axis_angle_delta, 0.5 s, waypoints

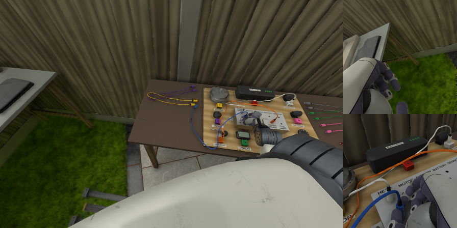R 342 -548 860, 67 10 -73, 23 -97 7, 0, tips 23 37 106, 19 59 108, 6 45 63, -10 43 56, -22 42 51. L 390 470 1136, 0 0 -100, -100 1 0, 10, tips 17 -29 107, 18 -65 108, 6 -43 74, -10 -40 66, -21 -40 59. Base. Head -22 55. Camera 117 -26 1475, 53 -22 -82, -38 -93 0

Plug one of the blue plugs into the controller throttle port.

right position: -0.2 0.4 -0.5; rotation: -0.99 -0.16 0.02 5.9; thumb: -0.1 2.6 -2.1; index: 0.6 -2.7 -2.1; middle: 0.0 -0.1 0.0; ring: 0.0 0.0 0.0; little: 0.0 0.0 0.0
left position: 0.0 -0.1 0.0; gripper: 1.0; thumb: 0.0 0.0 0.0; index: -0.1 0.0 0.0; middle: 0.0 0.0 0.0; ring: 0.0 0.0 0.0; little: 0.0 0.0 0.0
base: 0.0 0.0 0.0
